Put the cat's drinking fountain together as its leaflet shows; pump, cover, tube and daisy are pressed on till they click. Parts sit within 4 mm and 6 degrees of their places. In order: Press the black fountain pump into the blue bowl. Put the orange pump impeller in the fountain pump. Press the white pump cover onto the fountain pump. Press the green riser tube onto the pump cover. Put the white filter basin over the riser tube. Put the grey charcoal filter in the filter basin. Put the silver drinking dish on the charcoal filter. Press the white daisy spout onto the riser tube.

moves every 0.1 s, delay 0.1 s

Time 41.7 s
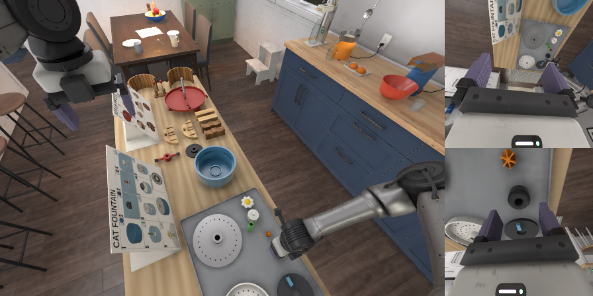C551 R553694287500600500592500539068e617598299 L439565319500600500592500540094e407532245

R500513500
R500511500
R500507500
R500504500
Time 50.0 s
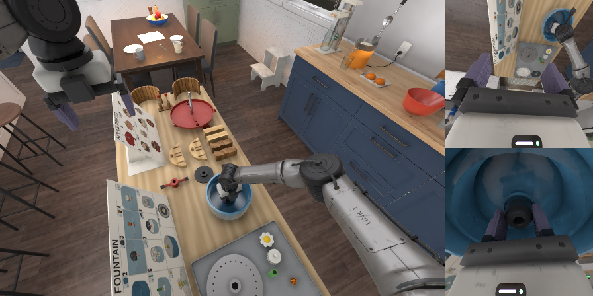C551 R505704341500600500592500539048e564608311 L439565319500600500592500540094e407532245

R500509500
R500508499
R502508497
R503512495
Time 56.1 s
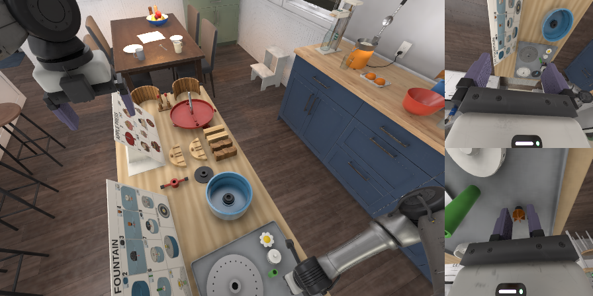C551 R562707264500600500592500539025e622611289 L440565319500600500592500540094e407532245

hold
hold
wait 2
R500492500
R498483503
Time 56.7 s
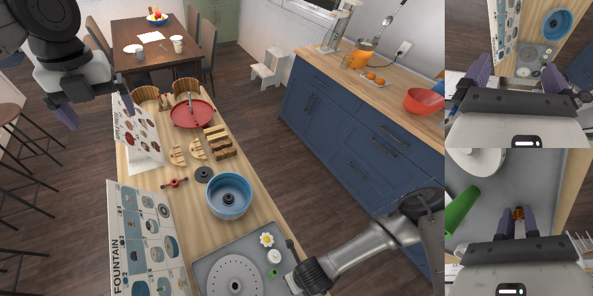C551 R562707264500600500592500539020e622611289 L440565319500600500592500540094e407532245

R490475515
R480471527
R474472535e487483519
R472476539
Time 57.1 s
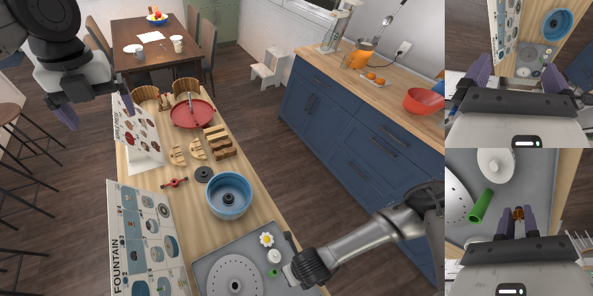C551 R558696270500600500592500539020e623605291 L440565319500600500592500540094e407532245

R470480541
R470482541
R470484542
R469485543
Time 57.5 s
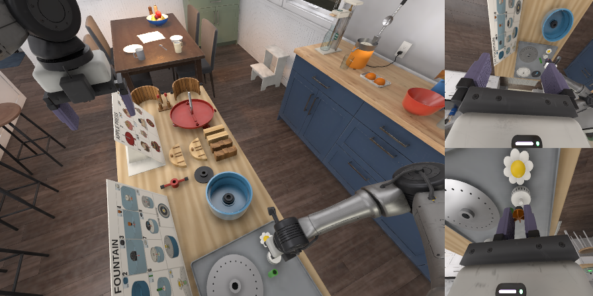C551 R545687287500600500592500539020e614600300 L440565319500600500592500540094e407532245

R469487543
R469489543e471491517
R469492543
R469494543
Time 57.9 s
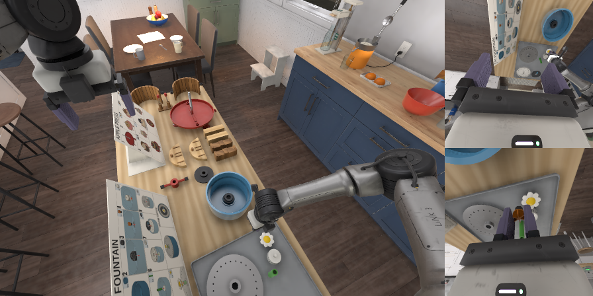C551 R531681306500600499592500539020e603596307 L440565319500600500592500540094e407532245

R469498543
R469501544
R469507543
R471514540
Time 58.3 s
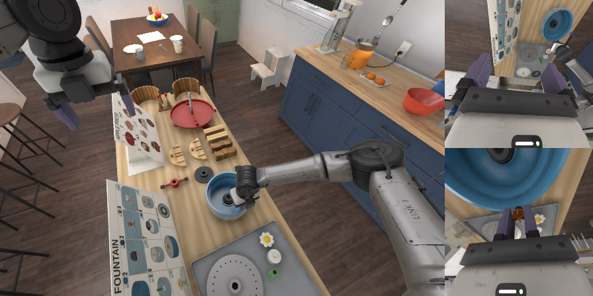C551 R517680325500600499592500539020e588596312 L440565319500600500592500540094e407532245

R477523531
R484528522
R493525512
R498517504
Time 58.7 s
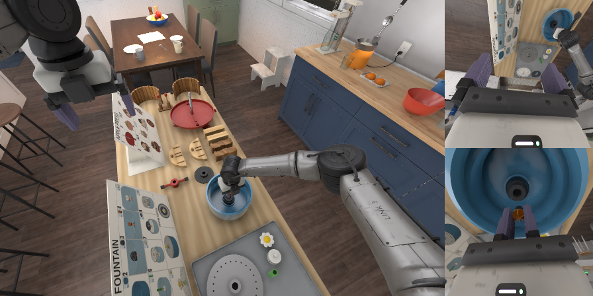C551 R506689340500600499592500539020e572603313 L440565319500600500592500540094e407532245

R501510501501500500500
R500506500
hold
hold
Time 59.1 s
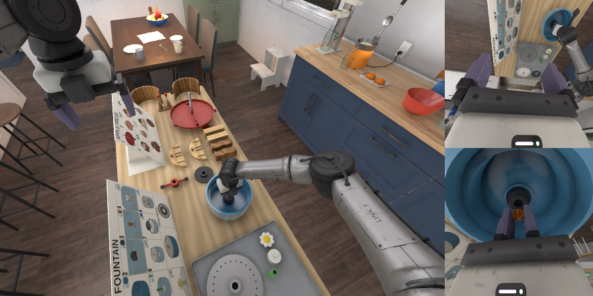C551 R505694341500600500592500539020e569606312 L440565319500600500592500540094e407532245

hold
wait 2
R501505500
R501509500
R500513499
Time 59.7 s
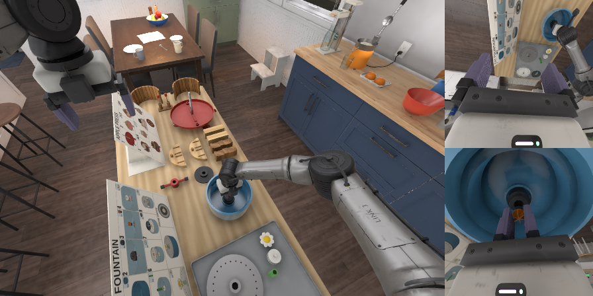C551 R505695341500600500592500539020e569607312 L440565319500600500592500540094e407532245

R500515499
R500513500
R500508501
R500504500
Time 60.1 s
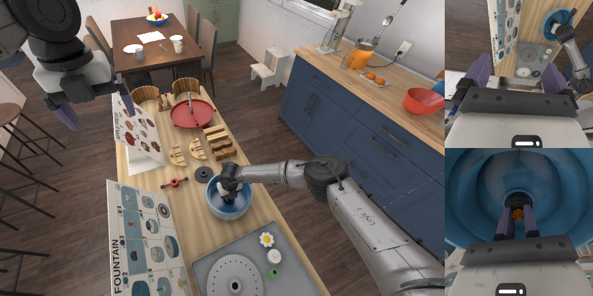C551 R506701341500600500592500539020e567610311 L439565319500600500592500540094e407532245

hold
hold
R500501500500500500516
hold
hold
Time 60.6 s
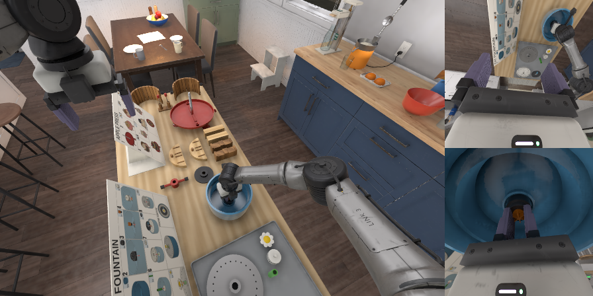C551 R505702341500600500592500539020e567611310 L440565319500600500592500540094e407532245

hold
hold
hold
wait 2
R500491499
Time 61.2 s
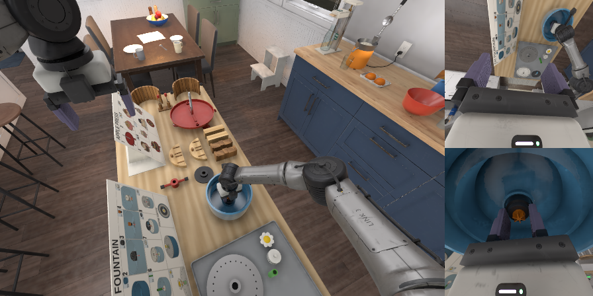C551 R505702341500600500592500539036e567611310 L440565319500600500592500540094e407532245

R501481498
R507470493500502500500
R513463484500504500530
R520467473500506500500e535475504
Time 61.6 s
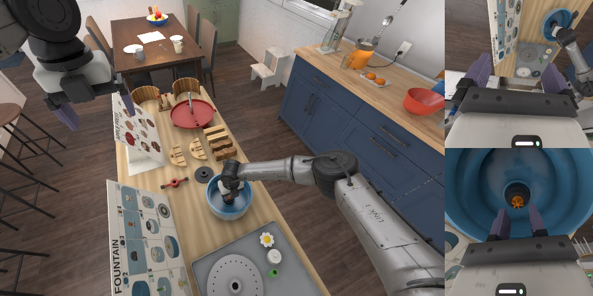C551 R507692338500600500593500537036e571606312 L439565319500600500592500540094e407532245

R526476464499508500500
R530486458499509500500
R532494456499509499500
R532500455499510500500
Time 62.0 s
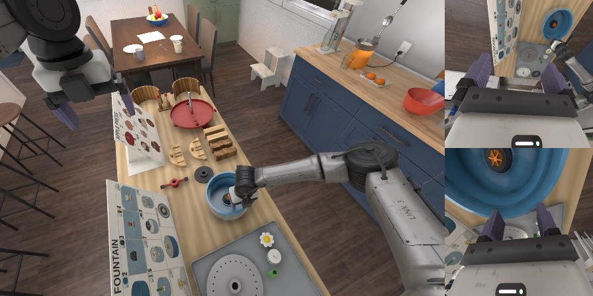C551 R519682322500600501597500526065e588597312 L440565319500600500592500540094e407532245

R531504456499510500500
R531508456499509500500
R531512456500509500500
R531515457500510500500
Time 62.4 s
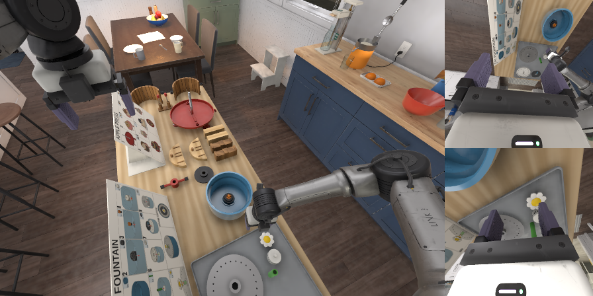C551 R533684303500600500599500512066e603598306 L439565319500600500592500540094e407532245

R529517459499509500500e522509484
R525520465499506500500e516509486
R521521472
R514519481
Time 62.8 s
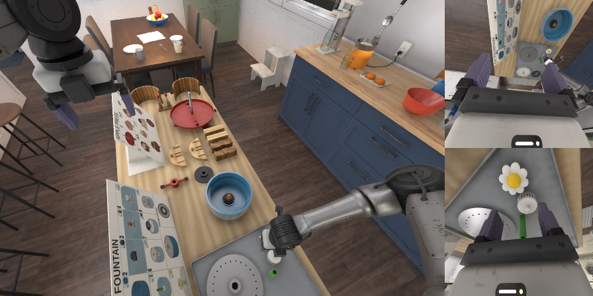C551 R545693287500600500600500501066e613603299 L440565319500600500592500540094e407533245

R507514490
R502508497
R501504499
R500502500
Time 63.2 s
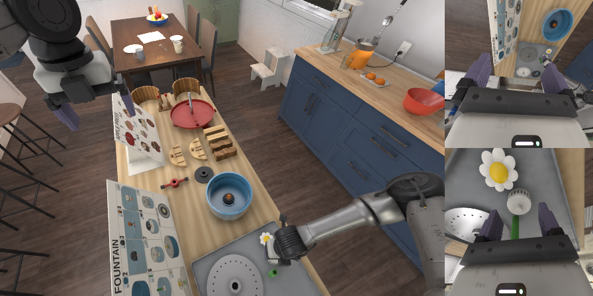C551 R548698283500600500600500501066e615606297 L439566319500600500592500540094e407532245

hold
hold
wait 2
R500509500
R500518499
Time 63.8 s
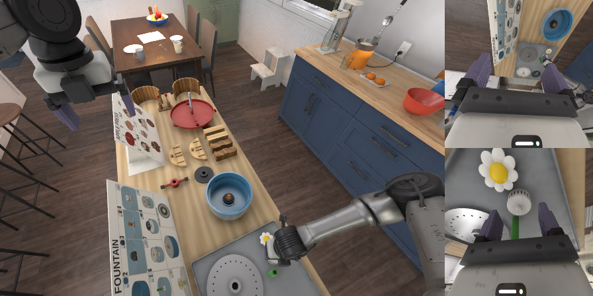C551 R548699283500600500600500501066e615607297 L440566319500600500592500540094e407532245

R500521498
R500519500
R501512501
R500504500
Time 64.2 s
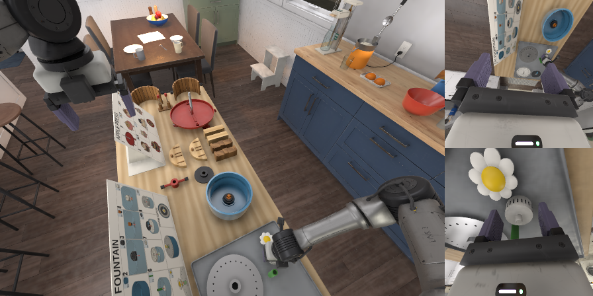C551 R548707282500600499600500501066e612611296 L440566319500600500592500540094e407532245

hold
R500499500500500500469
R500499500
hold
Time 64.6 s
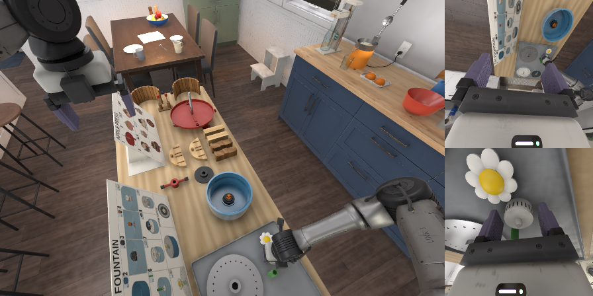C551 R548708282500600500600500501066e612612296 L440566319500600500592500540094e407532245

hold
hold
hold
hold
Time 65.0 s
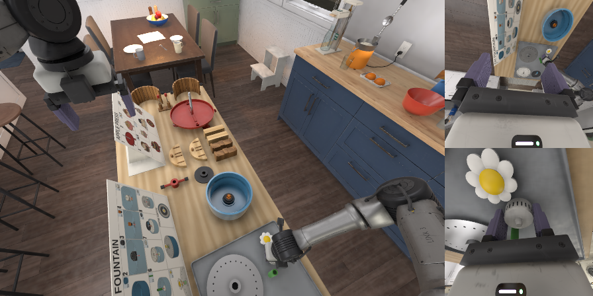C551 R548708282500600500600500501048e612612296 L440566319500600500592500540094e407532245

hold
R500493500
R499483501
R496471506501499500500
R491462513500498500500e502478509
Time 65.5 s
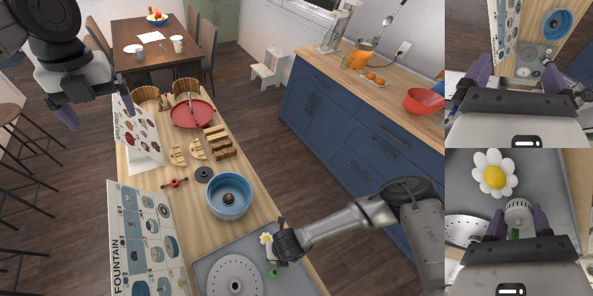C551 R548703283500600500600500501048e613610296 L440566319500600500592500540094e407532245

R485461521500496499500
R480465529500494499500
R475472533500492500500
R473477537500492500500
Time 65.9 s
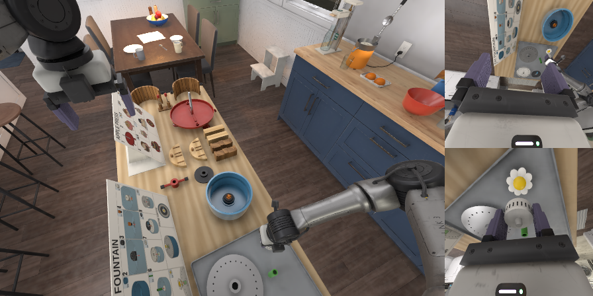C551 R541686293500600500600500508048e612601301 L440565319500600500592500540094e407532245

R472483539500492500500
R471487541500491500500
R470492541500491500500
R470495542500491500500e468494514
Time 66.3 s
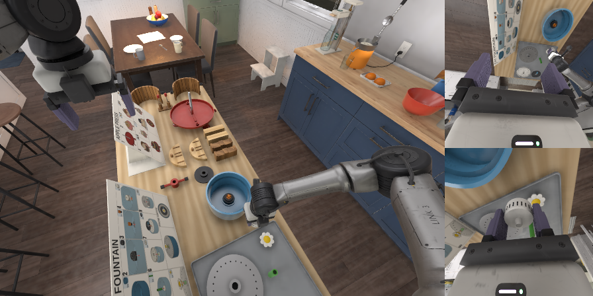C551 R528679310500600500598500522048e602596308 L440565319500600500592500540094e407532245

R470500542500491500500e466496513
R471504541501491501500
R471510539501492501500
R473516537501493500500
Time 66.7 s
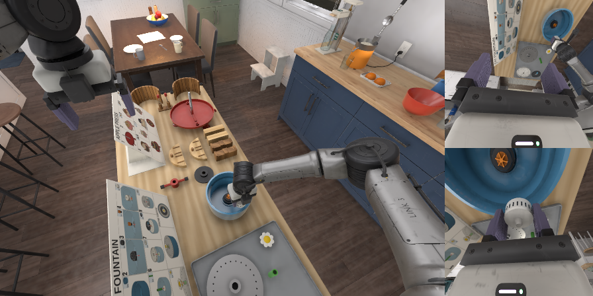C551 R514680328500600500594500535048e587595313 L439565319500600500592500540094e407532245

R479522529
R486525520
R493521511
R497514504
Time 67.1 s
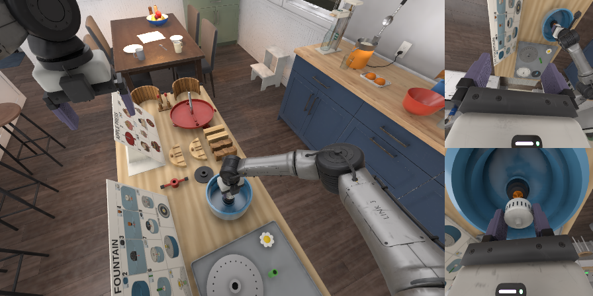C551 R506689340500600500592500539048e572601314 L440565319500600500592500540094e407532245

R500508501
R501505501500500500500
hold
hold
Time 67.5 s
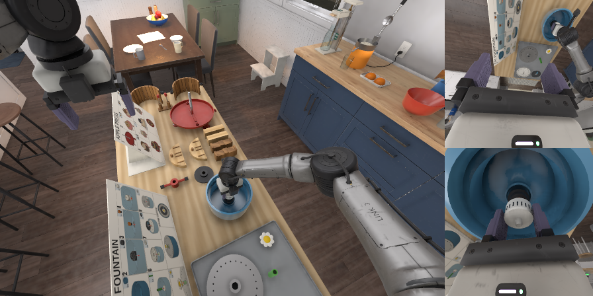C551 R505692341500600500592500539048e570604313 L440565319500600500592500540094e407532245

hold
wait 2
R500506499
R500512499
R500515499
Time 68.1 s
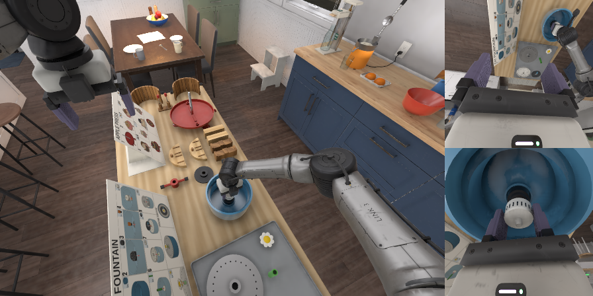C551 R506694340500600500592500539048e570605313 L440565319500600500592500540094e407532245

R500514500
R500512500
R500511499
R501510499
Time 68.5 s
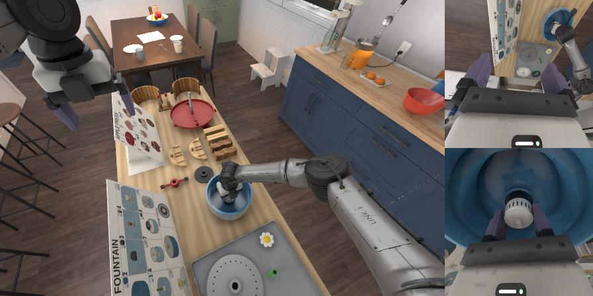C551 R505700340500600500592500539048e567608311 L439565319500600500592500540094e407532245

R501509497
R502512495
R503514494
R503515493
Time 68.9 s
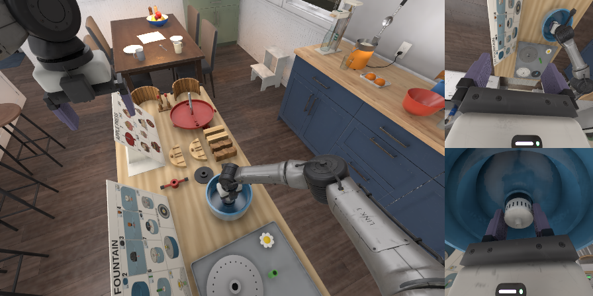C551 R505701340500600501592500539048e567610311 L440565319500600500592500540094e407532245

hold
hold
R502509496
R501504498499500499516
R501503498
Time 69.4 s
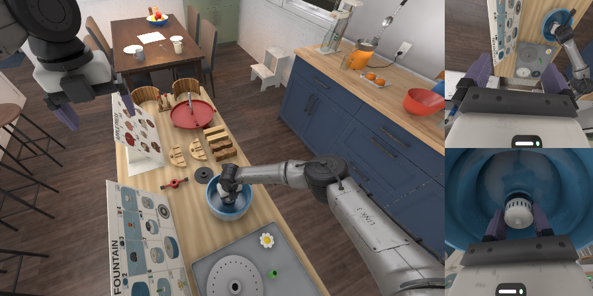C551 R505701340500600501592500539048e567610311 L439565319500600500592500540094e407533245

hold
hold
R499499500
hold
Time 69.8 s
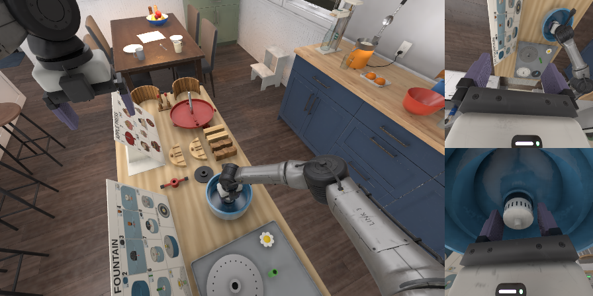C551 R506702340500600500592500539064e567610311 L440565319500600500592500540094e407532245

hold
hold
R500493500
R501483499
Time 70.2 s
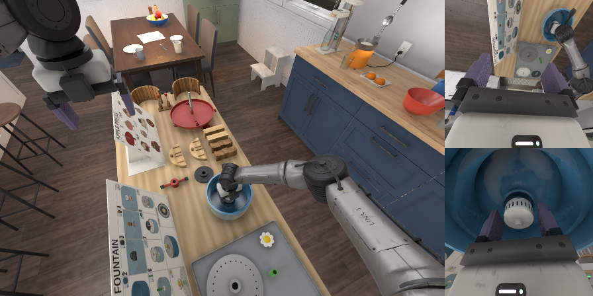C551 R506701340500600500592500539064e567610311 L440565319500600500592500540094e407532245

R504471494
R508464486500500500476
R514468474
R519477462
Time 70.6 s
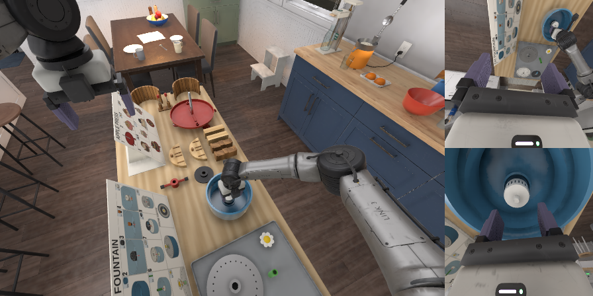C551 R508688335500600501592500539064e574602313 L440565319500600500592500540094e407532245

R522485456e533487497
R524489454e530488496
R524493454
R524496453
